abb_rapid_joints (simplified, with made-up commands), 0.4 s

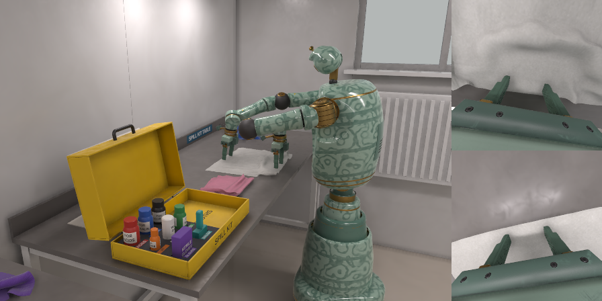R joints 96 -13 -115 38 -102 80 -149, 609 49 17, 15 0 -99, -3 -100 -1, 69. L joints 87 23 -100 127 104 -104 138, 318 57 15, 0 0 -100, -1 -100 0, 68. Torso joints 288. Base. Camera -252 1864 667, 41 -86 -30, -90 -43 -1
T_ROB_R: MoveAbsJ [96.3,-13.2,-114.6,38.0,-102.0,79.9,-149.4], v10, fine, tool0;
T_ROB_R: g_MoveTo 68.6;
T_ROB_L: MoveAbsJ [86.5,23.3,-99.9,127.2,103.9,-103.7,137.7], v10, fine, tool0;
T_ROB_L: g_MoveTo 68.2;
Set_torso [287.8];
Set_base [0.0,0.0,0.0];

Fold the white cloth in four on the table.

T_ROB_R: MoveAbsJ [95.6,-13.8,-114.7,36.3,-101.9,79.8,-150.3], v20, fine, tool0;
T_ROB_L: MoveAbsJ [86.0,23.4,-100.0,126.8,103.2,-103.5,137.3], v10, fine, tool0;
Set_base [0.0,-0.1,0.0];
